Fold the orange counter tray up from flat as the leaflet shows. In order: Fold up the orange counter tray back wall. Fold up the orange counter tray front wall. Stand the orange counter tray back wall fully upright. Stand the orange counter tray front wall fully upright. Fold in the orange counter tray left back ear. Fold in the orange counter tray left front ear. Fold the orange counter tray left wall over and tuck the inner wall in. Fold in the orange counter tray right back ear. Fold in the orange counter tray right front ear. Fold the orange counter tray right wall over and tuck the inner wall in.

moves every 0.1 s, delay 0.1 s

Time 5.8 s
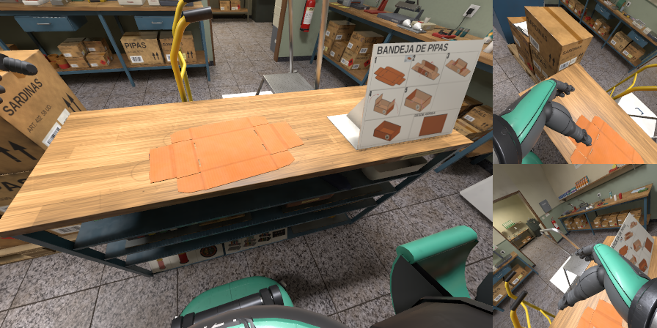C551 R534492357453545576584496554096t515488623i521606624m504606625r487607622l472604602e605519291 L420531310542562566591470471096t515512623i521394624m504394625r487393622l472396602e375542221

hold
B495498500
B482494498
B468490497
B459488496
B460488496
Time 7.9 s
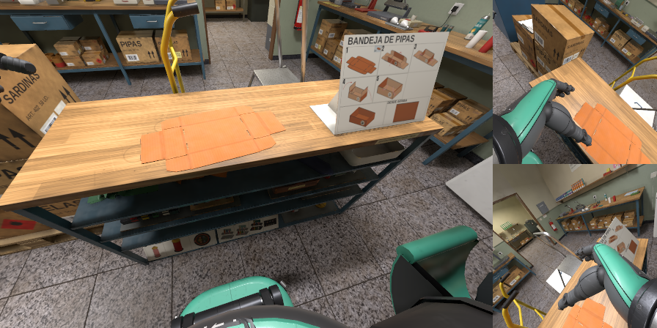C550 R534492357453545576584496555096t515488623i521606624m504606625r487607622l472604602e603519292 L420530310542562566591470471096t515512623i521394624m504394625r487393622l472396602e375544223

R500481500e495491503 L500482500e508500511
R500488500e496494502 L500488500e509504512
R500496501e496500503 L500496501e508511513
Re498503503 Le505510509
hold
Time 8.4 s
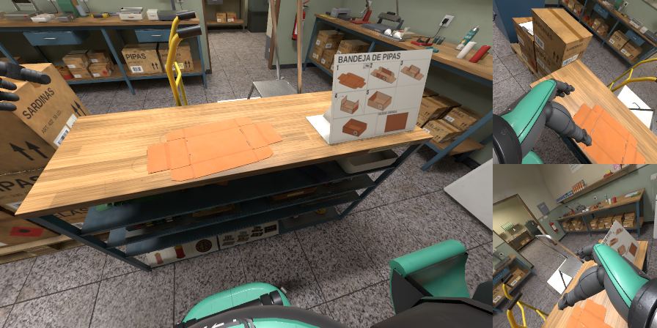C549 R533494360453545576584496555096t515488623i521606624m504606625r487607622l472604602e600525297 L419533314542562566591470471096t515512623i521394624m504394625r487393622l472396602e378554231

R500499501
hold
hold
Lt517491502i501493497m500497500
R500500500 Lt548461497i502480490m500484497r499493498l499498499
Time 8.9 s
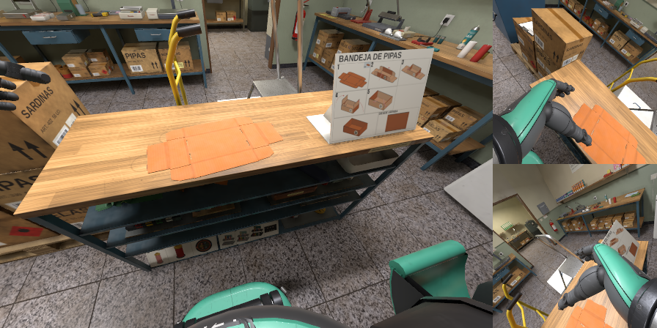C549 R533494360453545576584496555096t515488623i521606624m504606625r487607622l472604602e600525297 L419533314542562566591470471096t518511624i521393624m504393625r487393622l472396602e378554231

Lt560431479i504471482m500471491r498479491l496494496
Lt539411459i505469476m500462481r496474486l492488490
Lt500420455m500470481r496473481l491486487
Lt481449470m501484488r497483486l492487486
Lt481477487m501493493r499489490l495491490
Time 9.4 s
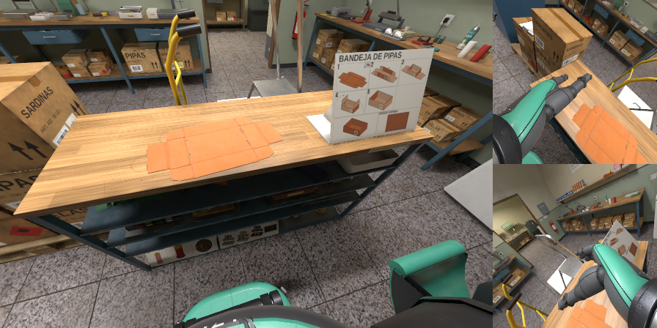C549 R533494360453545576584496555096t515488623i521606624m504606625r487607622l472604602e601525297 L419532314542562566591470471035t568405579i526361602m504349605r483360603l463383592e378554231

Lt489491495i500496495r499495495
Lt493496498
Rt518509502i501507497m500503500r500501500 Lr500499499
Rt548539497i502520490m500516497r499508497l499502499
Rt559569479i504529482m500529491r498521491l496506496
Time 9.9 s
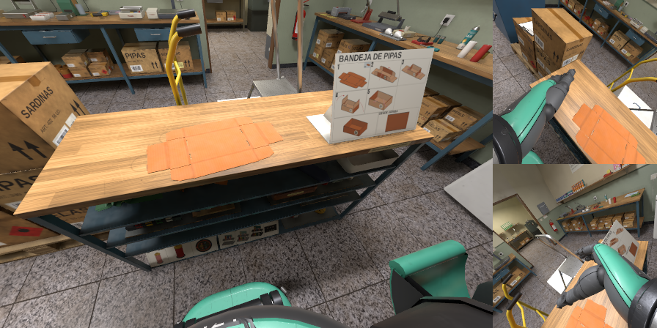C549 R533494360453545576584496554096t535498625i522612622m504611625r487609621l472605602e601525297 L419533314542562566591470471028t555396574i526360601m505347602r482355598l461380589e378554231

Rt538589459i505531476m500538481r497526486l492512490
Rt500580455m501530481r496527481l491514487
Rt482552468m501515488l492513486
Rt481524486m500507493r498510491l495509490
Rt489509495i500504495r499505495
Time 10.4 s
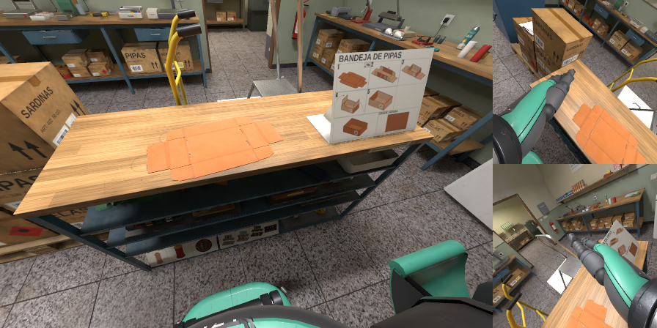C549 R533494360453545576584496554030t562601575i526640602m505651604r483642600l462619590e601525297 L419533314542562566591470471028t555396574i526360601m505347602r482355598l461380589e378554231

Rt494503499
R498501500499499500500m500501499
R495505501498498502500
R490511502497495504500
R484517502495492505500
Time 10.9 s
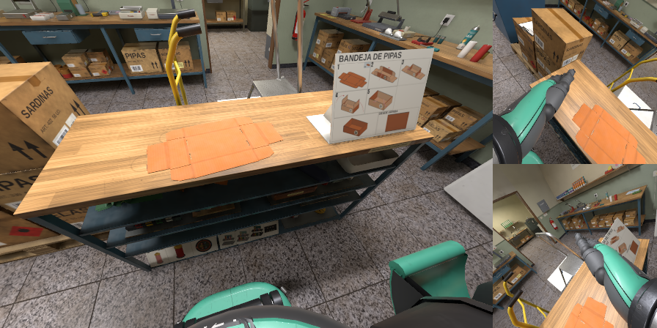C549 R531496361449545573582500558028t556604574i526640601m504654602r482645597l461620589e600526297 L419533314542562566591470471028t555396574i526359601m505347602r482355598l461380588e378554231

R479522501492490507500e502505499
R474527499490488510500e503506498
R470532497487487514500e504510498
R466536493484485517500e504513498 L500500500
R463537488481485520500e503513498
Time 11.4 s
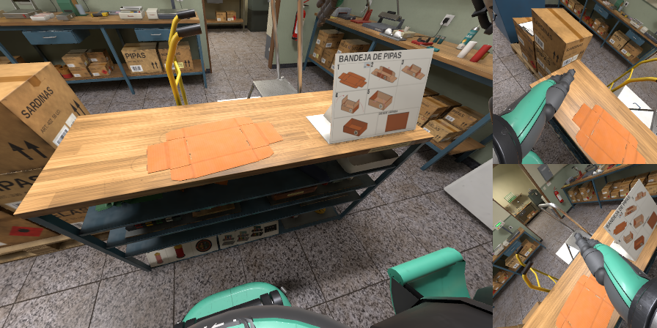C549 R515512359425544550564529571028t556604574i526641601m504654602r482645597l461620589e602531297 L419532314542562566591470471028t555396574i526359601m505347602r482355598l461379588e378554231

R461538482477485523500e506515496
R461536476473486527500e505513495
R462532472469488530500e506515494 Ll499498497
R465526469465491533500e505517494
R469518469460494535500i501503496e506517493
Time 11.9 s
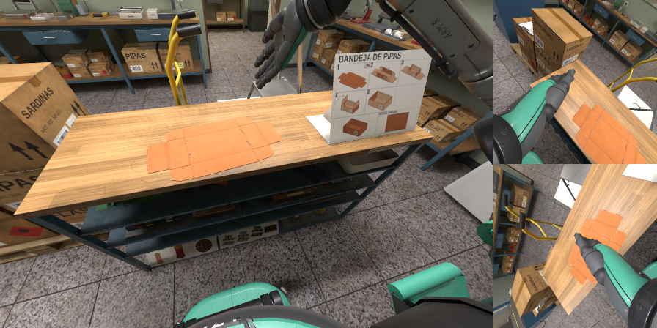C549 R494528345402513515519584551028t556604574i526641601m504654602r482645597l461620589e604539294 L419533314542562566591470471028t555396574i526359601m505347602r482355598l460379588e378554231

R474510472456496536500e507516492
R479498478454499538500e505515492
R485486486453502539500e505516492
R491474495454504540500e503516493
R499466506455505541500e501517494
